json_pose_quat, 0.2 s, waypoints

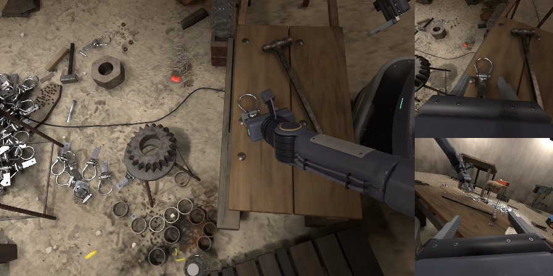R 381 -117 447, 53 84 -7, 79 -47 39, 110. L 515 286 402, 48 -48 -73, -71 -71 0, 66. Camera 428 640 1142, 22 -29 -93, -87 -48 -6
{"right": {"position": [0.381, -0.117, 0.447], "rotation": [0.203, -0.558, -0.473, -0.650], "gripper": 0.110}, "left": {"position": [0.515, 0.286, 0.402], "rotation": [0.141, 0.859, -0.357, 0.339], "gripper": 0.066}}

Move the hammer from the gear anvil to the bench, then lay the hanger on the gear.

{"right": {"rotation": [0.203, -0.558, -0.473, -0.651]}, "left": {"position": [0.515, 0.288, 0.401], "rotation": [0.141, 0.859, -0.357, 0.338], "gripper": 0.069}}
